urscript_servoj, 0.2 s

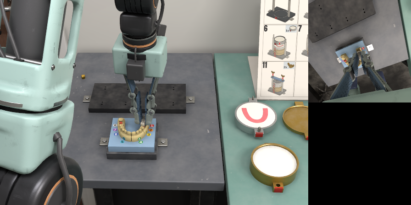R joints 8 26 8 120 -6 35 -1, 440 -7 79, -1 0 -100, 9 -100 0, 10. Torso joints 403. Base. Camera -218 -236 701, 73 23 -65, 27 -96 -3
servoj([0.1348, 0.4458, 0.1346, 2.0978, -0.0961, 0.6090, -0.0257])
rq_move(237)
set_torso([0.403])
set_base([0.000, 0.000, 0.0000])

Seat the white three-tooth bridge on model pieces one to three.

servoj([0.1339, 0.4500, 0.1336, 2.0989, -0.0971, 0.6035, -0.0250])
rq_move(242)
